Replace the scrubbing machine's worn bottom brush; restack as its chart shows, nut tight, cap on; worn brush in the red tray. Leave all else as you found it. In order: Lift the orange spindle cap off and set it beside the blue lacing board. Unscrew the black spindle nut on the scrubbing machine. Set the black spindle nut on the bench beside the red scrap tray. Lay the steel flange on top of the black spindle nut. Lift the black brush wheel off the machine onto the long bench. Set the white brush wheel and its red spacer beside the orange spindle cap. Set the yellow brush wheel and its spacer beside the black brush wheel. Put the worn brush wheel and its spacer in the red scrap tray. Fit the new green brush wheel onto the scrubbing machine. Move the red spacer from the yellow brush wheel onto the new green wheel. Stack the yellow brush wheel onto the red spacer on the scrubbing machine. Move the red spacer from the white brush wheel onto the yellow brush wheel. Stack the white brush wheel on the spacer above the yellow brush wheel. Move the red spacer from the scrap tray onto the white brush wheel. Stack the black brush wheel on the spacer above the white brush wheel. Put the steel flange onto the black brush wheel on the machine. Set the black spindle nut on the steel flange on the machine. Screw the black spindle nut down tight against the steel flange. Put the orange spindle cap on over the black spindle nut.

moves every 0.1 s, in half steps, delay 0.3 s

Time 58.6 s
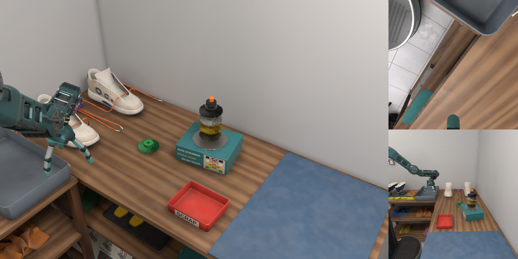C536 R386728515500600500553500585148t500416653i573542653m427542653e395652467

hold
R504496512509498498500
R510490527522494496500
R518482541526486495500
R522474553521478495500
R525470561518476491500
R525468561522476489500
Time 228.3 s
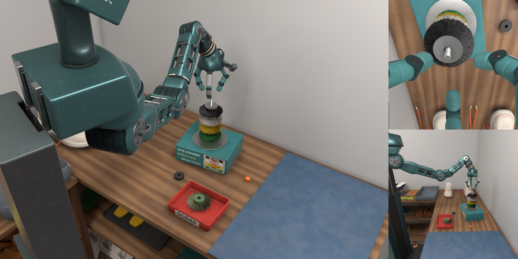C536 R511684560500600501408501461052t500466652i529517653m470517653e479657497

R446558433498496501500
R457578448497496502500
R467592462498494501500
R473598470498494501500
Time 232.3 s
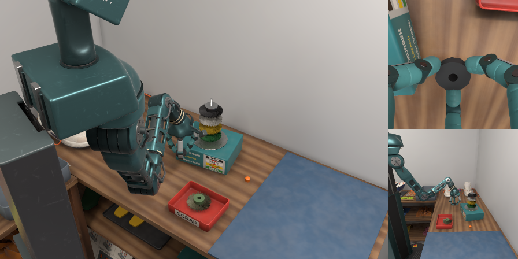C536 R487730532500600501413501451032t500476652i521512652m478513652e462700461

R522400526499506498500
R523400528500506500500
R524402529500504500500
R529408533500504500500
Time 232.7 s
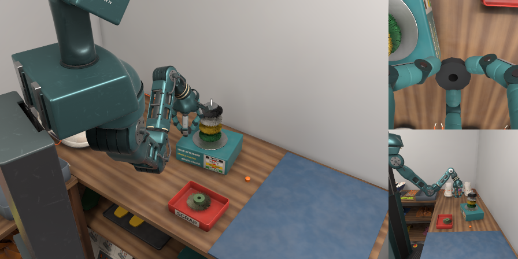C536 R491708537500600500411500454032t500476652i520512652m478513652e466690475

R539432543500504500500
R549458556500504500500
R558488569500504500500
R562510574500504500500
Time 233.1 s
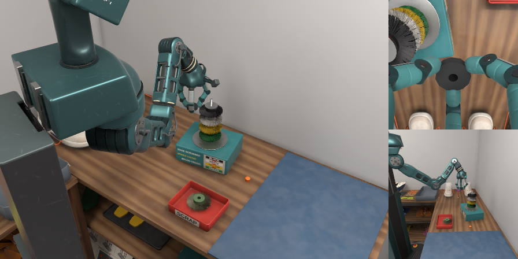C536 R498688544500600500409500458032t500476652i520512652m478513652e470677488

R553518563
R539514546504502499500
R521508525
hold
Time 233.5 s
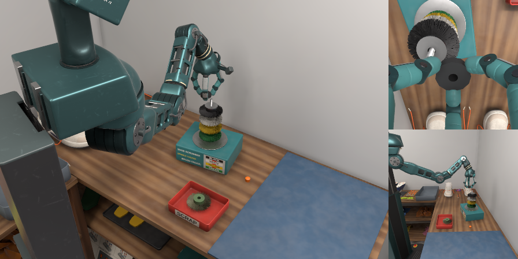C536 R510686558500600499408499460032t500476652i520512652m478513652e477662496

hold
hold
hold
Ri480490490
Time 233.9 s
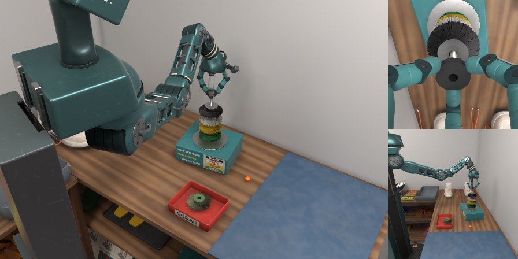C536 R514687563500600500408500461032t500476652i520512652m478513652e480655498

R500506500i480490490
R500514500i480490490
R500520500497500500500i480490490
R502520499i480490490
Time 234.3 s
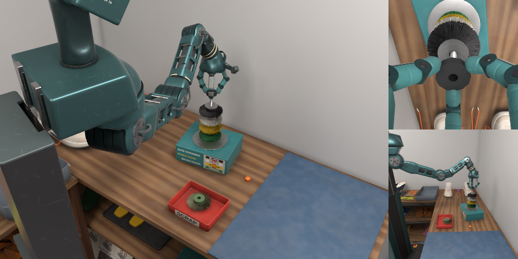C536 R514688563500600501408500461032t500476652i520512652m478513652e480656497

R500516500500500500500i480490490
Ri480490490
Ri480490490
Ri480490490
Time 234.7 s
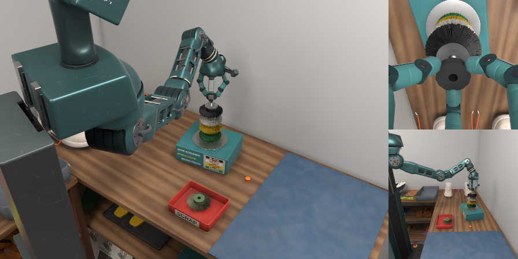C536 R514692563500600500408500461032t500476652i520512652m478513652e480657497

Ri480490490
R500504500i480490490
R500512500i480491490
R500516500i480491490m521487489
R500516500i480491490
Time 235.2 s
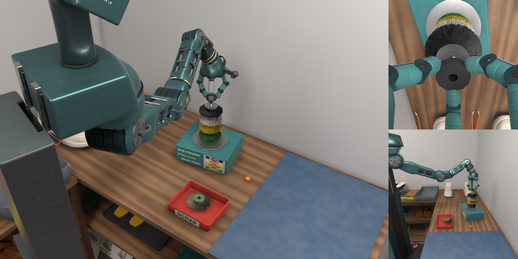C536 R514692563500600500408500461032t500476652i520512652m478513652e480658497

R502512499i480491490m521487489
R502510499i480491490m521487489
R500508500500506500500i480491490m521487489
R500504500500518500500i480491490m521487489
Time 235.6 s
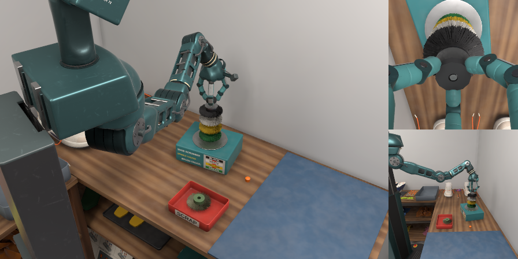C536 R514696563500600500408500461032t500476652i520512652m478513652e479659496

R500502500500534500500t500514494i480491490
R501502502500548500500i480491490
R501502502500548500500i480491490m521487489
R501502502500540500500i479491490m521487489
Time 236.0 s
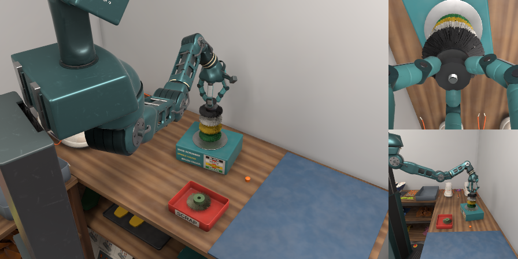C536 R514697563500600500405500469032t500476652i520512652m478513652e479658496

R503502500500526500500i479491490m521487489
Ri479491490m521487489
Ri479491489
Ri479491490m521487489
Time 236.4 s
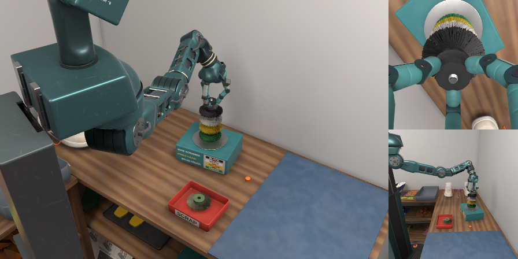C536 R514697563500600500400500501032t500476652i520512652m478513652e479650500

Ri479491490
R500502500500494500500t500507497i489495495m511493495
R499502498500482500500t500499500i499500500m501500500
R498502497500472500500i501500500m499500500
R496502495500468500500t500499500i501501500m499501500
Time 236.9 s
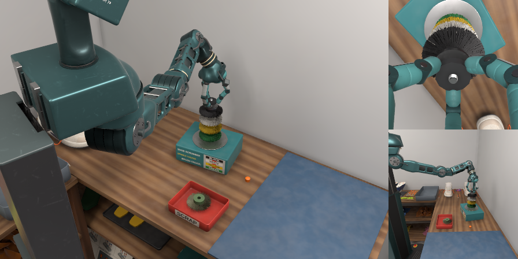C536 R514697563500600500400500503032t500476652i520512652m478513652e479649500

R496502495497466500500t500499500i502501500m499501500
R494500495498466501500t500498500i503502500m499501500
R494500495500468500500t500492500i508505500m493504499
R494500495500468500500t500485500i513507500m487507499
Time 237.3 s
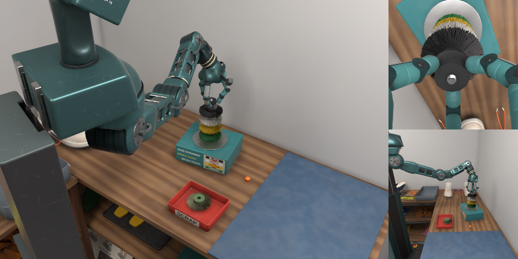C536 R514697562500600500401500483037t500473652i522512652m475514653e478656498

R495500496500466500500t500481499i513508500m487507499
R498498497500466500500t500488500m492505500
R498500497500468500500t500498500i505503500m497502500
R498498497501468502500
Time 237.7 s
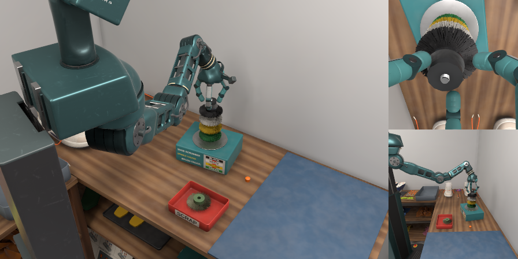C536 R512697561500600500409500459060t500460652i531518652m467519652e478662495

R496500495501468502500t500503500
R496500495500470500500
R498500497500478500500
R499500498500490500500
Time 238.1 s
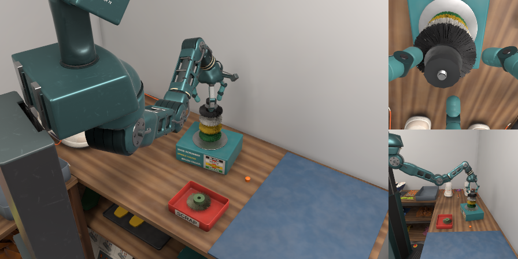C536 R512696560500600500422500438073t500454652i538522652m462522652e479666493

hold
hold
R499500481
R500500463
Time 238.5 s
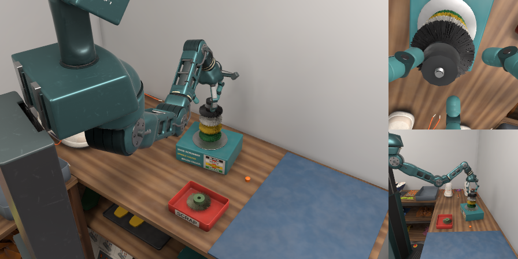C536 R511697560500600500431500428072t500455652i538522652m462522652e480668491

R500500460
R499500468t500504500
R492500476t500506500
R485502483t500507500
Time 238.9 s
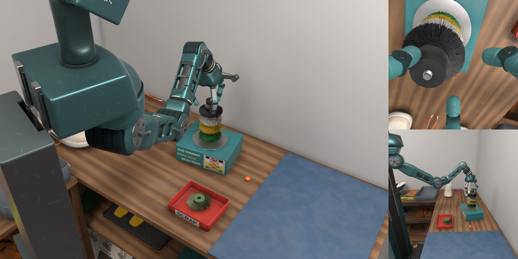C536 R511696555501600500430501428075t500451653i538522652m462522652e480671489

R478502491
R472500499t500506499
R467502509
R464502522
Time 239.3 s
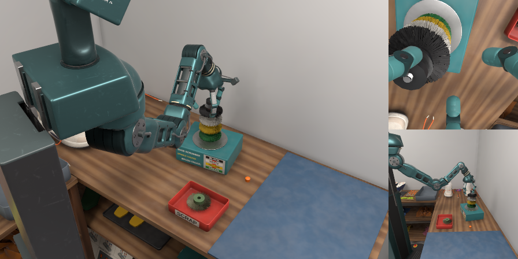C536 R510697551501600500430501429073t500454653i538522652m462522652e479675486

R459500532
R459500542t500497501
R474502546t500489502
R496506538t500487503
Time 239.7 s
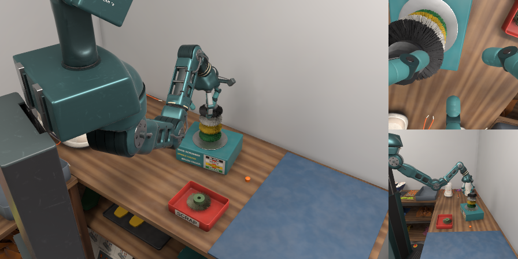C536 R507697550500600499428500430066t500465651i538522652m462522652e477676486

R515504524t500487502
R524502512t500488502
R530502503t500490501
R532500496t500493501
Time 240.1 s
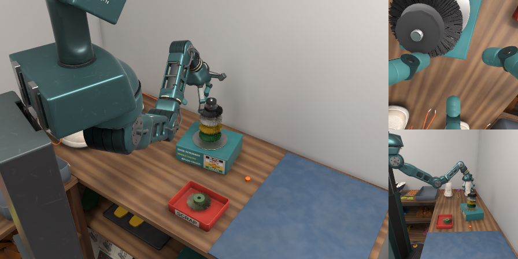C536 R501697559501600500431500428068t500461652i538522652m462522652e474672490

R535502490
R534502482t500501500
R527500475t500504499
R517500473t500506499
